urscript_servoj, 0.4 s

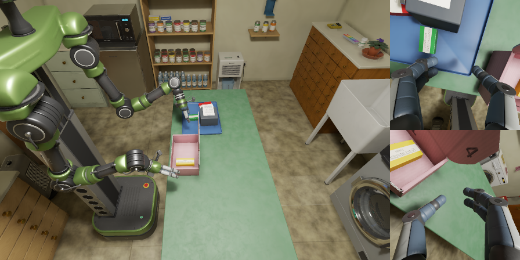R joints -4 -19 131 17 -92 30, 475 -172 977, 82 -2 -58, 49 -51 71, 32, tips 0 -25 145, 12 24 147, -12 24 146. L joints 16 6 109 44 -102 93, 540 265 953, 25 2 -97, 16 -99 2, 64, tips 0 41 145, 12 -40 146, -12 -40 146. Torso joints 684. Base. Camera 577 -684 1870, 1 67 -74, 100 -2 -1
servoj([-0.0724, -0.3285, 2.2946, 0.2925, -1.6051, 0.5209]) # right
rq_move(190) # right
set_thumb([0.000, -0.025, 0.145]) # right
set_index([0.012, 0.024, 0.147]) # right
set_middle([-0.012, 0.024, 0.146]) # right
servoj([0.2729, 0.1133, 1.8959, 0.7624, -1.7766, 1.6190]) # left
rq_move(126) # left
set_thumb([0.000, 0.041, 0.145]) # left
set_index([0.012, -0.040, 0.146]) # left
set_middle([-0.012, -0.040, 0.146]) # left
set_torso([0.684])
set_base([0.000, 0.000, 0.0000])

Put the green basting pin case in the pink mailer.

servoj([-0.0730, -0.3299, 2.2964, 0.2918, -1.6053, 0.5219]) # right
rq_move(191) # right
set_index([0.012, 0.023, 0.147]) # right
servoj([0.3962, 0.2979, 1.5334, 0.7347, -1.7997, 1.4707]) # left
rq_move(124) # left
set_middle([-0.012, -0.041, 0.147]) # left
set_base([0.000, 0.000, -0.0002])
